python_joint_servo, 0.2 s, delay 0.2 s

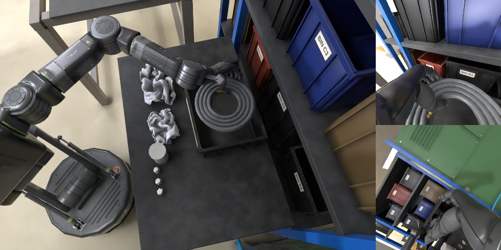R joints 43 48 -26 128 -98 25 -96, 446 -63 373, -10 98 15, 99 10 3, 96, tips 15 -12 123, 21 106 124, 4 106 125, -13 107 122, -28 104 102. L joints 99 86 -94 86 42 -65 114, 505 696 174, 51 10 -85, 4 -99 -10, 61, tips 14 -11 125, 20 -86 125, 4 -88 125, -13 -84 121, -27 -82 109. Torso joints 200. Camera 645 242 968, -23 27 -93, 84 55 -5
right.servo_j([0.750, 0.845, -0.445, 2.226, -1.702, 0.428, -1.672])
right.gripper.move(0.096)
right.move_thumb(0.015, -0.012, 0.123)
right.move_index(0.021, 0.106, 0.124)
right.move_middle(0.004, 0.106, 0.125)
right.move_ring(-0.013, 0.107, 0.122)
right.move_little(-0.028, 0.104, 0.102)
left.servo_j([1.723, 1.499, -1.644, 1.492, 0.726, -1.129, 1.987])
left.gripper.move(0.061)
left.move_thumb(0.014, -0.011, 0.125)
left.move_index(0.020, -0.086, 0.125)
left.move_middle(0.004, -0.088, 0.125)
left.move_ring(-0.013, -0.084, 0.121)
left.move_little(-0.027, -0.082, 0.109)
torso.move(0.200)

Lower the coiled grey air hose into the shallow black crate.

right.servo_j([0.748, 0.847, -0.445, 2.225, -1.698, 0.426, -1.676])
left.servo_j([1.697, 1.559, -1.644, 1.467, 0.757, -1.056, 1.958])
left.gripper.move(0.046)
left.move_thumb(0.022, -0.062, 0.106)
left.move_index(0.020, -0.057, 0.121)
left.move_middle(0.004, -0.072, 0.123)
left.move_ring(-0.013, -0.077, 0.121)
